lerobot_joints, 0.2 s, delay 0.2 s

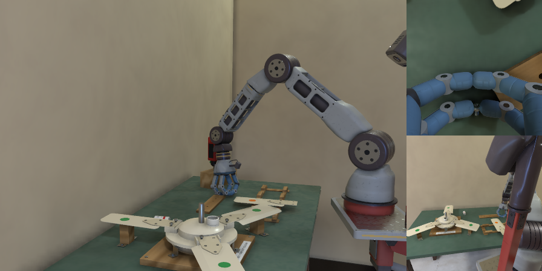R joints 29 45 96 8 50 -86, 791 -240 803, -11 19 -98, 64 76 8, 0, tips 18 -8 130, 18 5 130, -18 14 130, -18 -8 130. Torso joints 365. Base. Camera 702 1385 1264, 11 -99 -13, -99 -11 0
{"j1.pos": 28.9, "j2.pos": 45.0, "j3.pos": 96.4, "j4.pos": 8.5, "j5.pos": 49.6, "j6.pos": -85.5, "grip.pos": 0, "thumb_x.pos": 18.3, "thumb_y.pos": -7.6, "thumb_z.pos": 130.1, "index_x.pos": 18.4, "index_y.pos": 5.2, "index_z.pos": 130.0, "middle_x.pos": -18.4, "middle_y.pos": 13.6, "middle_z.pos": 130.3, "ring_x.pos": -18.4, "ring_y.pos": -8.5, "ring_z.pos": 130.0, "t1.pos": 365.2, "forward.pos": 0.0, "left.pos": 0.0, "turn_left.pos": 0.0}

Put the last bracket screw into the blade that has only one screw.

{"j1.pos": 28.9, "j2.pos": 43.8, "j3.pos": 96.3, "j4.pos": 8.0, "j5.pos": 51.2, "j6.pos": -84.8, "grip.pos": 0, "thumb_x.pos": 18.2, "thumb_y.pos": -5.9, "thumb_z.pos": 129.3, "index_x.pos": 18.4, "index_y.pos": 2.7, "index_z.pos": 128.4, "middle_x.pos": -18.4, "middle_y.pos": 8.8, "middle_z.pos": 128.7, "ring_x.pos": -18.4, "ring_y.pos": -6.0, "ring_z.pos": 128.5, "t1.pos": 365.1, "forward.pos": 0.0, "left.pos": 0.0, "turn_left.pos": 0.0}
